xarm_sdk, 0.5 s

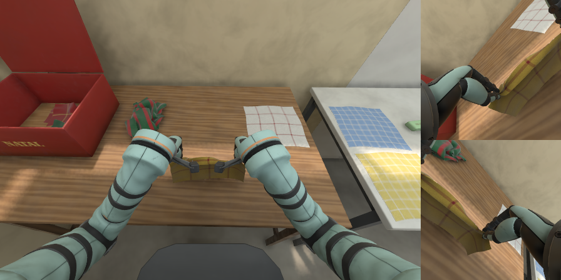R 395 -83 940, 0 1 -100, 100 -2 0, 0, tips 13 33 105, 19 41 105, 3 38 104. L 397 95 940, 0 0 -100, -100 1 0, 0, tips 14 -31 104, 18 -39 105, 3 -36 105. Base. Head 0 46. Camera 130 0 1376, 61 0 -79, 0 -100 0
right.set_servo_cartesian([394.8, -82.6, 940.4, 179.9, -0.3, 89.1])
right.set_gripper_position(0)
right.move_thumb(12.5, 33.0, 104.9)
right.move_index(18.6, 41.2, 105.2)
right.move_middle(2.8, 38.4, 104.4)
left.set_servo_cartesian([396.5, 95.4, 940.1, 179.9, 0.0, -90.6])
left.set_gripper_position(0)
left.move_thumb(13.8, -30.8, 104.0)
left.move_index(18.4, -39.2, 104.6)
left.move_middle(2.7, -36.4, 104.8)
base.move(0.0, 0.0, 0.0)
head.move(0.0, 45.9)

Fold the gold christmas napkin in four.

right.set_servo_cartesian([409.2, -83.5, 927.6, 180.5, 0.3, 89.6])
right.move_thumb(16.2, 60.7, 90.7)
right.move_index(15.2, 22.8, 95.7)
right.move_middle(4.5, 30.5, 99.8)
left.set_servo_cartesian([411.6, 96.2, 927.2, 179.4, 0.0, -90.6])
left.move_thumb(15.9, -55.8, 92.7)
left.move_index(15.0, -21.7, 94.8)
left.move_middle(4.4, -29.7, 100.1)
head.move(0.1, 45.9)
